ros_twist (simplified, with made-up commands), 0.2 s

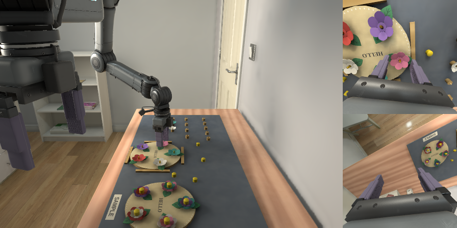R 326 -430 374, 0 0 -100, 0 100 0, 94. L 270 191 45, 0 0 -100, 5 100 0, 58. Base. Camera 580 -662 530, -28 89 -37, 96 29 -1

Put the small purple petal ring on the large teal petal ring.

right_twist: {linear: {x: 0.000, y: 0.000, z: 0.000}, angular: {x: 0.00, y: 0.00, z: 0.00}}
right_gripper: {position: 0.094}
left_twist: {linear: {x: -0.008, y: 0.013, z: 0.048}, angular: {x: 0.00, y: 0.00, z: 0.00}}
left_gripper: {position: 0.058}
cmd_vel: {linear: {x: 0.000, y: 0.000}, angular: {z: 0.00}}
